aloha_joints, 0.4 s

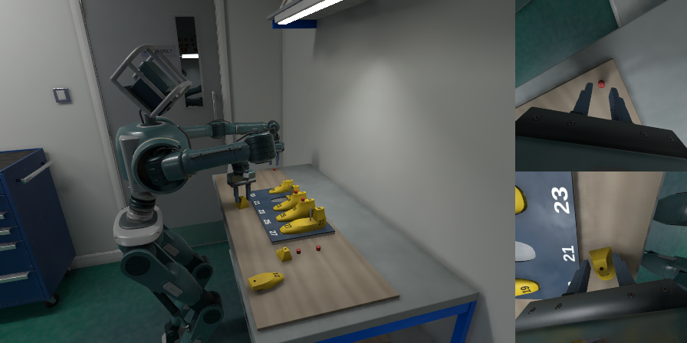R joints 103 26 -110 120 -86 72 -8, 343 -60 49, 0 1 -100, -98 -17 0, 41. L joints 85 27 -83 40 -96 89 -122, 631 302 55, 0 0 -100, 70 -71 0, 31. Torso joints 365. Base. Camera 69 -1115 579, 29 89 -35, 95 -32 -4
[1.482, 0.470, -1.449, 0.702, -1.681, 1.562, -2.136, 0.28, 1.798, 0.450, -1.917, 2.094, -1.509, 1.252, -0.148, 0.37, 0.365, 0.000, 0.000, 0.000]

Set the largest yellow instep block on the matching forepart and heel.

[1.482, 0.470, -1.449, 0.702, -1.681, 1.562, -2.135, 0.28, 1.801, 0.455, -1.915, 2.097, -1.506, 1.254, -0.150, 0.19, 0.365, 0.000, 0.000, 0.000]
